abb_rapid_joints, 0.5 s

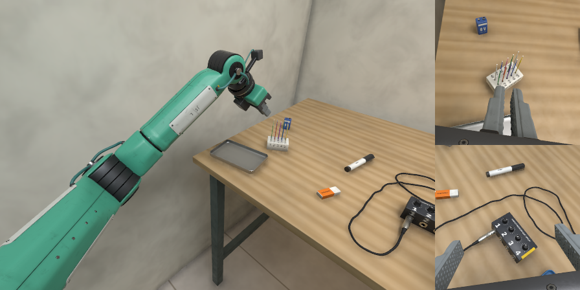R joints 35 70 -2 129 -105 84 8, 527 -378 188, 72 20 -66, 45 -86 24, 110. L joints 75 14 -44 72 -120 79 -1, 805 34 161, 50 -48 -72, -69 -72 0, 9. Torso joints 443. Camera 141 20 454, 82 20 -54, 24 -97 0
T_ROB_R: MoveAbsJ [35.0,70.2,-1.8,129.1,-105.2,84.0,7.9], vmax, fine, tool0;
T_ROB_R: g_MoveTo 110.0;
T_ROB_L: MoveAbsJ [75.5,14.2,-43.8,72.1,-120.3,79.2,-1.1], vmax, fine, tool0;
T_ROB_L: g_MoveTo 8.5;
Set_torso [442.6];

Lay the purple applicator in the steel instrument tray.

T_ROB_L: MoveAbsJ [77.0,9.7,-45.0,64.0,-121.1,75.5,-3.6], vmax, fine, tool0;
T_ROB_L: g_MoveTo 9.3;
